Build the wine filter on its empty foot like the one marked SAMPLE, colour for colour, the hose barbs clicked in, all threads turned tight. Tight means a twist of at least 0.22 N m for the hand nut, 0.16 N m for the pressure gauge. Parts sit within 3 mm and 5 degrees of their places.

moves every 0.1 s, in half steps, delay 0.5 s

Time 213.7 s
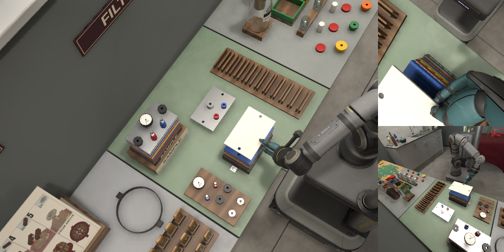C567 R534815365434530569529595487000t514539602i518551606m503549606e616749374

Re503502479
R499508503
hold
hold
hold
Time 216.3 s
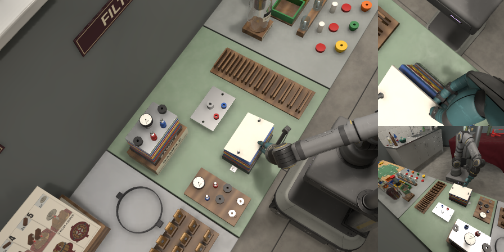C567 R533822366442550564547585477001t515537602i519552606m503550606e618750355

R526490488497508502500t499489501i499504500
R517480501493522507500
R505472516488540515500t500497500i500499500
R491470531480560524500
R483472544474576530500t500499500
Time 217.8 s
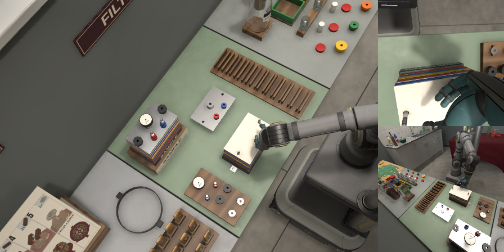C567 R533816375488559580480577440033t513517604i518563606m503563605e617750359

R436514557471588537500
R435518558471588537500
R434520561470588535500
R432524564470588535500
R432526569470588535500
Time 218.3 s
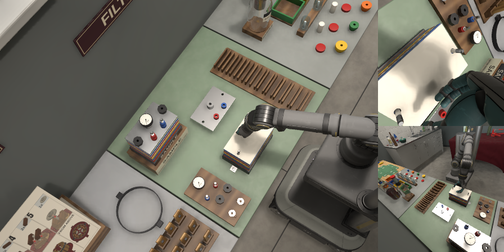C567 R523817384518576563429554455033t513517604i518563606m503563605e607755349

R432530572470588535500
R431534574472588534500
R431538579474584533500
R437544580476572529500
R443550578483558525500
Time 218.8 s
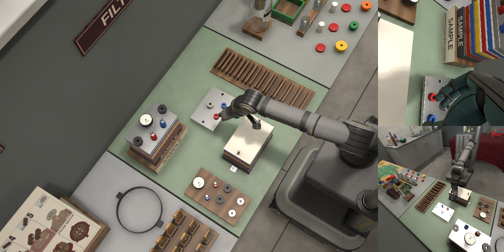C567 R510822395527591531404529500033t513517604i518563606m503563605e593762347

R454550569487538517500
R464550556
R477540538496508505500
R488530522
R495518510
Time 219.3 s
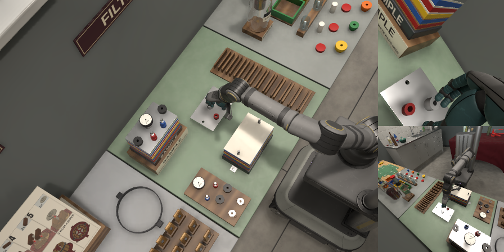C567 R496830408515599499414513550033t513517604i518563606m503563605e578773352

hold
hold
R501500502
hold
hold
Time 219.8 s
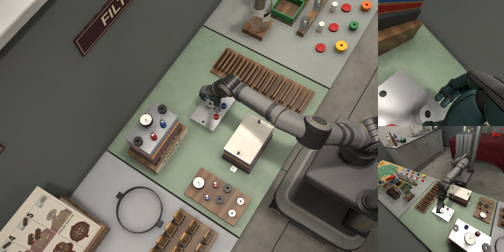C567 R489838417509599493421511560033t513517604i518563606m503563605e570781359

R501514502
R501530502
R501540502
R501540502
R503528501
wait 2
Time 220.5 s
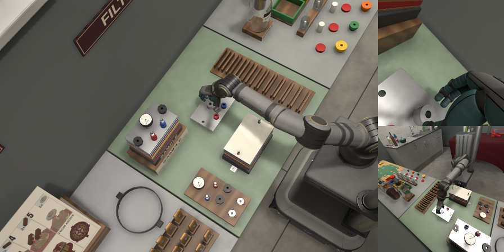C567 R489839417509599494421511560033t513517604i518563606m503563605e570782360

hold
hold
R499500503t500502500i500497500m500497500
R499502503t500505500i500494500m500495500
Rm500495500
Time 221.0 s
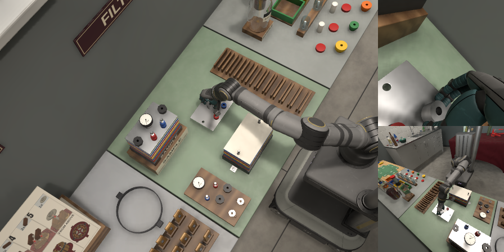C567 R489846417509599494421511560033t513517604i518563606m503563605e569784359

Rt500504500i500494500m500495500
Rt500499500i500494500m500495500
R501500502i500494500m500495500
Ri500499500m500495500
Rt500507499i500495498m500499499
Rt501518496i499489496m500497498
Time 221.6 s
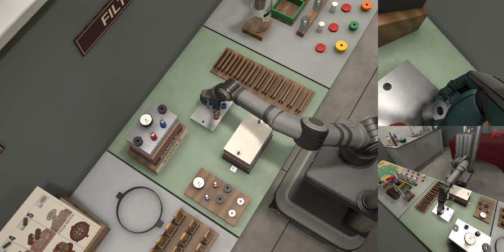C567 R489847417509599494421511560025t513520604i518557606m503558605e569784359

Rt502526492i499484494m500494497
Rt502524492
Rt502524492i500483494m501492497
hold
Rt502524492i499483494
Rt502526490i498483493
Rt502527490m500491497
Rm500488494
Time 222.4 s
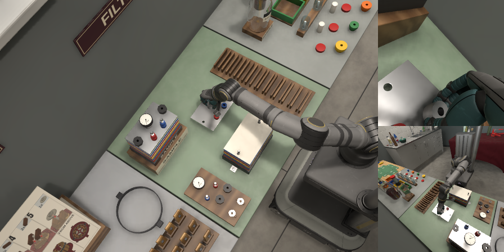C567 R489847417509599494421511560019t513522604i517554605m503554605e569784359

Ri498485495
hold
Ri498486495
hold
hold
hold
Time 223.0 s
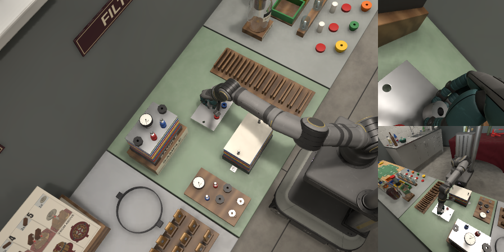C567 R489847417509599494421511560018t513521604i519552605m503553605e569784359

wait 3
R501494502
R501486502
R502470499
R505454497
R514436489
R523422481502502499500
R535416469
R543416459
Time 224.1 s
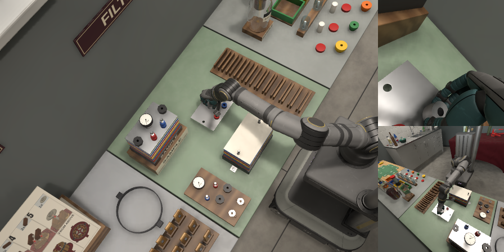C567 R489847417509599494421511560018t513521604i518553606m502553605e569784359

R550418452
R555422449
R557424448499502498500
R560430445e564454459
R561434443500502496500e569458459
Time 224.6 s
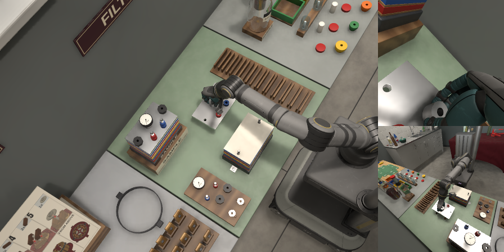C567 R492835415509599494421510560019t513521605i518553606m502553605e572779356

R563440439
R565446438501502497500
R566452437
R565460438501502497500
R560468441
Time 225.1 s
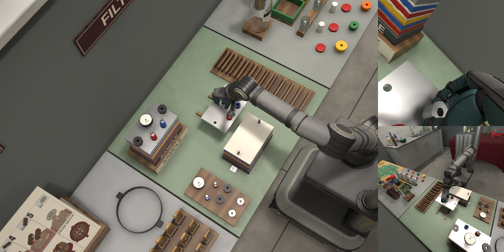C567 R502821404509599494421510561019t513521604i518553606m502553605e584769347

R550480452
R539490464
R526500477
R515506486
hold
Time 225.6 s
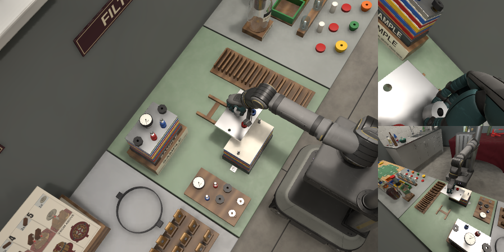C567 R515811392510599495422511562019t513521605i518553606m502553605e599763338

hold
hold
hold
R497498488497500499500
R494500471496498500500
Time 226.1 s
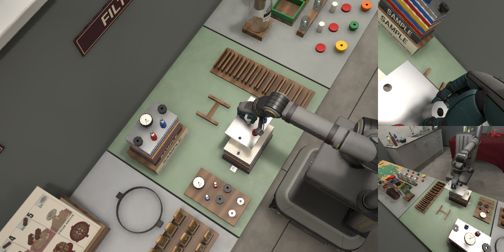C567 R523809384511599495423511562019t513521605i518553606m502553605e608762333

R492504460496496500500
R490506459497496502500
R492506469497496502500
R495508482
R497510492
R501512497
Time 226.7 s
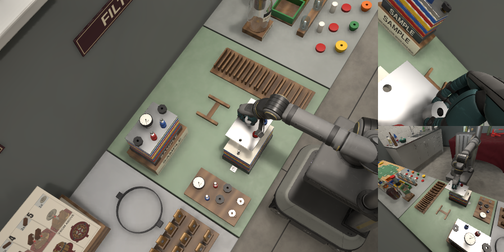C567 R523810382511599494423512562019t513521605i518553606m502553605e608762332

R500514500
R501514502
hold
hold
R501498502
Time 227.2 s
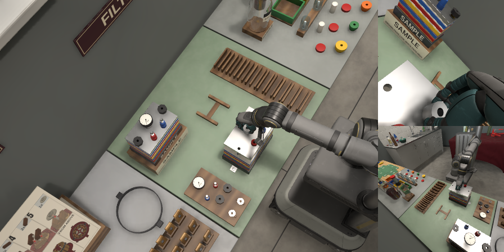C567 R521813376509599493421512560019t513521605i518553606m502553605e609763331

hold
hold
R501502502
R501508502
R501516502e497506495
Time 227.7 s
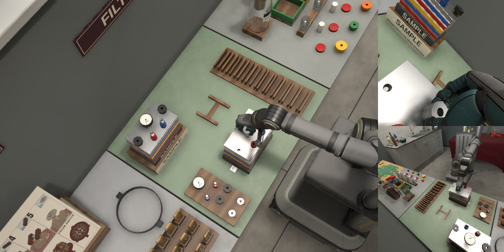C567 R521816376509599493421512560019t513521605i518553606m502553605e609763330

R501522502e496506493
R502522503e497506495
R500520504
R500512504498500501500
hold
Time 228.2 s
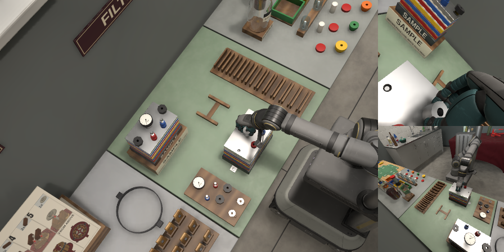C567 R521817376510599492421512560019t513521605i518553606m502553605e609763330

R501498502
hold
hold
R501498502t501514497i499493498m501494498
R501496502t501500500i500499500m500499500
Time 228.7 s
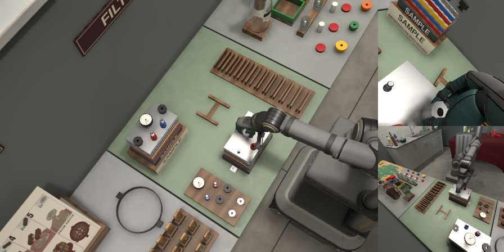C567 R521821376509599492421512560019t513521605i518553606m502553605e608764330

Rt500499500i500501500m500501500
R501494502t500499500i500501500m500502500
R501482502t500499499i500502499m500502499
R501468502t500498500i500502500m500502500
R501458502t499493499i500510499m500508500
R499454503t499491500i500513500m500512501
R499466503t499493500i500510500m501510500
R499480503t500497500
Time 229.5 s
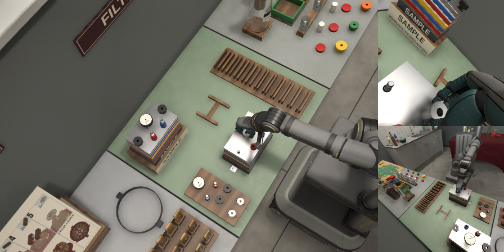C567 R521821376509599492421512560023t514519605i518555606m502555605e609764330

Ri499501500m501502500
hold
hold
hold
Ri500501500
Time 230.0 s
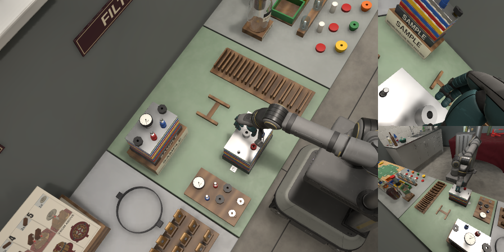C567 R521814376509599492421512560042t513511604i518567605m503566605e609763331

Rt500495501i499507501m500492498
Rt500487501i498514500m501476482
Rt500482500i496518499m501470466
Rt500484498i496515497m501480466
Ri498508498m500492477
Ri499503499m501498491
Rm501499494
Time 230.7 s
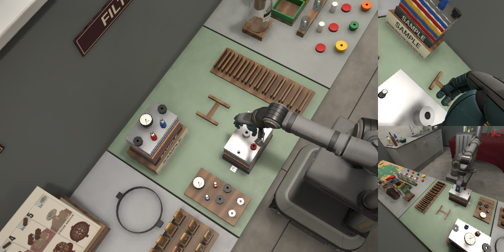C567 R521813376509599492421512560046t513508605i517572606m504563604e609763331

hold
Rm500500497
hold
hold
hold
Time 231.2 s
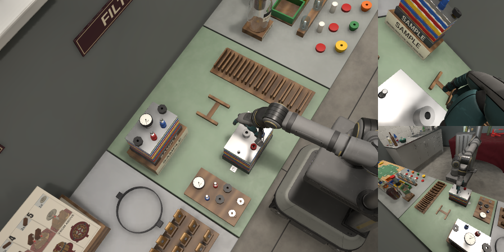C567 R521813376509599492421512560060t513490603i513589604m505537566e609763331

R490500473501480502500t500508500i499491500
R478502443500456504500t500512496i499485492
R466510401500428507500t500515490i500485489
R462520373499410510500t500513488i501489488e524464546
R466534356500398512500t500512490i501490493e518464555
R475546348500394512500t500505498i500499500
R488562349500394512500t500505500i500495499m500500498
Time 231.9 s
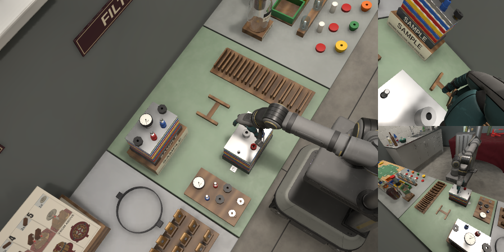C567 R521813374509599493418512556053t513494604i513583605m505536563e610763331

R498572355500398512500t500500499m500500499
R507580368499410510500t500501498i500499498
R509582388498426508500i500498500m500500501
R507578417497448507500t500502499i500498500
R505570445498468504500t500507498i501492498m500500499
